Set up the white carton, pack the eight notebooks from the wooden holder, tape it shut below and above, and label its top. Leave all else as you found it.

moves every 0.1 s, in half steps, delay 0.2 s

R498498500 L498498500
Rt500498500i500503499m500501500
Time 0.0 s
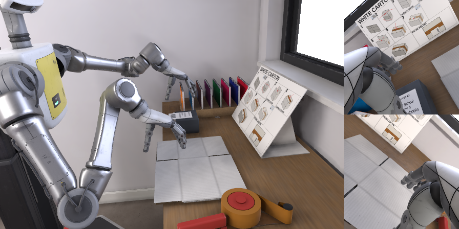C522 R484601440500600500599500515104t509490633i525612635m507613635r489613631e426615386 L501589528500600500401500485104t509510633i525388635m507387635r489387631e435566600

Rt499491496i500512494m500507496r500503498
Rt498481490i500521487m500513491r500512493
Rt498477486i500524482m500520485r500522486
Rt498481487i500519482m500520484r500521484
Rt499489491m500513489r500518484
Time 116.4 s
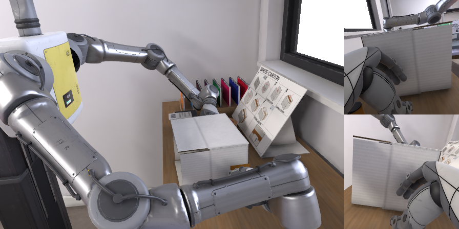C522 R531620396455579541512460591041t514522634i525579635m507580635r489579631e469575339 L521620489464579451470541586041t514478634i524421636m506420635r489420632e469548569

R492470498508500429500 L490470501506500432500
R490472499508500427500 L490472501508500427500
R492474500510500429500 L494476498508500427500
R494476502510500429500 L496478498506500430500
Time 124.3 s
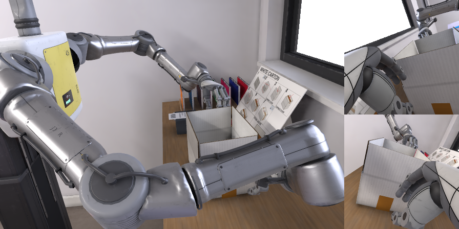C522 R541600386476591534509467594024t516532633i525572635m506573635r489574631e468559327 L536591494509585449443547567046t513480634i524418636m506418635r489418631e451531588

R480414499488508467500i501505501e459454448 L514448561518442495500
R486444499493506478500 L512458569518440495500
R494478500 L509468574518440495500
L499476578518448499500
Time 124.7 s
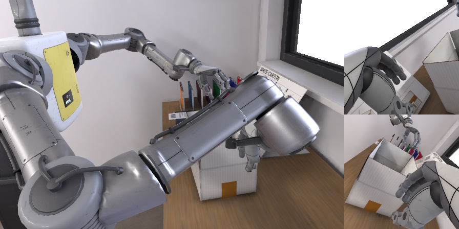C522 R538583385501597525507475596029t515529634i525574635m507574636r489574631e459550316 L540579507531589468422543545046t513480634i524418636m506418635r489418631e442527594

L489482583516458507500
L472488590511470515500
L458492595505482522500
L446500598503486524500
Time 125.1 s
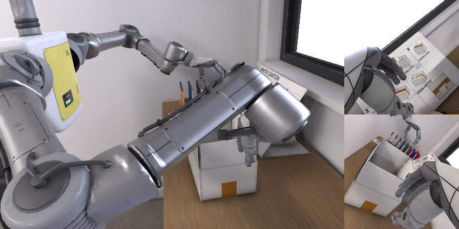C522 R539582386502597526508474596030t515528634i525574635m507574636r489574631e459551316 L540575524537593490410538520046t513480634i524418636m506418635r489418631e435520597

L440504598503488524500e439440512
R498498500 L438508598504488526500
L438508598504488526500
L438508598504488526500
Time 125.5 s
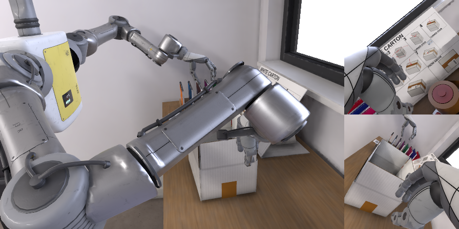C522 R538582386502597526508474596030t515528634i525574635m507574636r489574631e459551316 L528576545521598495403522511046t513480634i524418636m506418635r489418631e420507601

L438508598504486526500
L444508594504486528500
L449508589504488526500
L456512593503492520500
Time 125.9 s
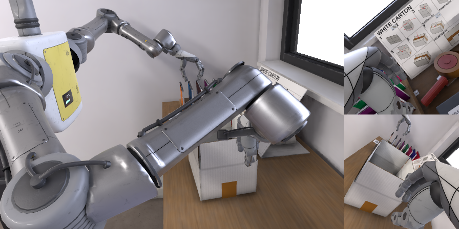C522 R538582386502597526508474596030t515528634i525574635m507574636r489574631e459551316 L515578566504600498400504502046t513480634i524418636m506418635r489418631e408501601

L460518601503496512500
L470522602
L482522593500498502500
L492514561
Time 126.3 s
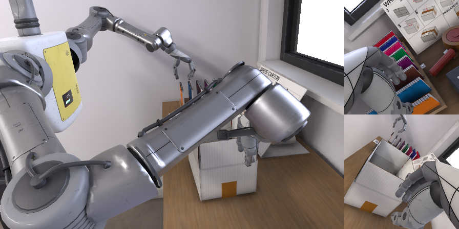C522 R538582386502597526508474596030t515528634i525574635m507574636r489574631e459551316 L505582586492600499400491497046t513480634i524418636m506418635r489418631e401499602

hold
L498498500
hold
hold
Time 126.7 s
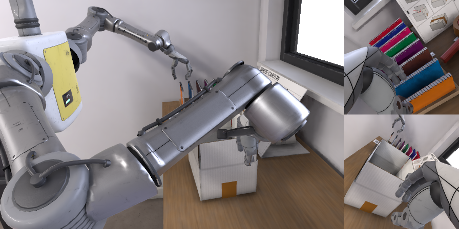C522 R538582386502597526508474596030t515528634i525574635m507574636r489574631e459551316 L504584597491600499400491496046t513480634i524418636m506418635r489418631e401499602

hold
hold
R500500498
hold
hold
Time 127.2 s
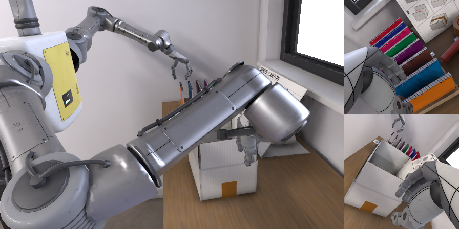C522 R538582386502597526508474596030t515528634i525574635m507574636r489574631e459551316 L504584597491600499400491496046t513480634i524418636m506418635r489418631e401499602

hold
L498516498t501496500i500503500m500503500r500503500
L498534498t501494500i500505500m500505500r500505500
L498544498i500505500m500505500
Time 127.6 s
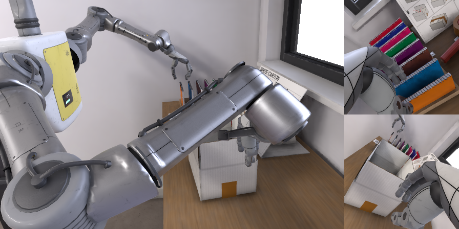C522 R538582385502597526508474596030t515528634i525574635m507574636r489574631e459551316 L504585597491600499400491496045t514480634i524419636m506419635r489418631e401500602

L500544500t501496500i500505500m500505500r500505500
L500538500t501496500i500505500m500505500r500505500
L498532500i500505500m500505500r500505500
L498526498t501496500i500505500m500505500r500505500
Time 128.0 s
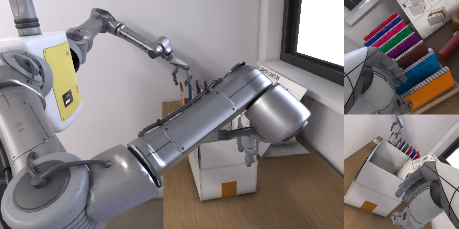C522 R539582386502597526508474596030t515528634i525574635m507574636r489574631e459551316 L504595597491600499401491496031t515473634i524426636m506426635r489425631e404502602

L500520498t501496500i500505500m500505500r500505500
L500512498t501496500i500506500m500505500r500505500
L500510498t501496500i500506500m500505500r500505500
L500508500t501496500i500506500m500505500r500505500
